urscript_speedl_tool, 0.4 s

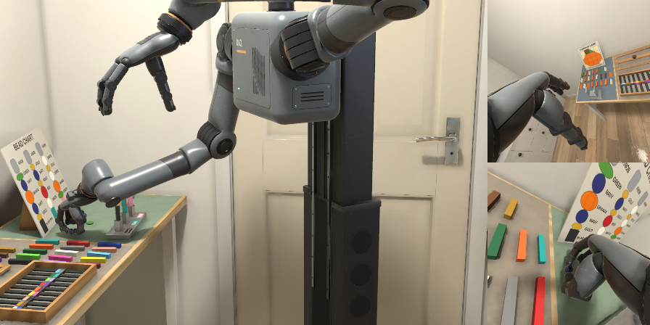R -507 624 1773, -6 100 3, -76 -6 64, 4, tips 17 31 107, 25 58 109, 6 44 66, -13 40 59. L -193 169 1155, -6 100 -1, 92 6 38, 96, tips 17 13 122, 29 -106 123, 6 -107 125, -18 -107 121. Base. Camera 639, -1 23 97, 100 2 0

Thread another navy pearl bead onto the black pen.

speedl(in_tool([-0.051, -0.027, -0.190, 0.00, -0.02, 0.14]), a=5) # right
rq_move(255) # right
set_thumb([0.000, 0.000, 0.000]) # right
set_index([0.000, 0.000, 0.000]) # right
set_middle([0.000, 0.000, -0.003]) # right
set_ring([0.000, 0.000, 0.000]) # right
speedl(in_tool([0.000, 0.000, 0.000, 0.00, 0.00, 0.00]), a=5) # left
rq_move(0) # left
set_thumb([0.000, 0.000, 0.000]) # left
set_index([0.000, 0.000, 0.000]) # left
set_middle([0.000, 0.000, 0.000]) # left
set_ring([0.000, 0.000, 0.000]) # left
set_base([0.000, 0.000, 0.000])
